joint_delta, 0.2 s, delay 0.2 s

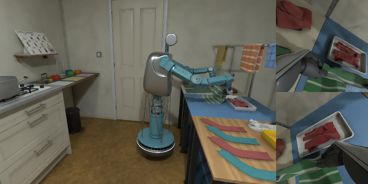R joints 66 19 -35 53 70 -77 74, 648 -119 908, -14 91 -40, 55 -26 -79, 0, tips 15 42 126, 20 53 126, 3 49 126. L joints 64 16 -30 53 66 -79 74, 648 112 906, -14 -91 -39, -55 -26 79, 0, tips 15 -38 126, 21 -51 126, 5 -50 125. Torso joints 279. Base. Camera 74 -1643 1322, -17 94 -29, 98 18 0

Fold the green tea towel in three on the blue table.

R516482499444500512468500t502524491i500483493m501493496 L519483499440500515467500t502476491i499515494m500506497
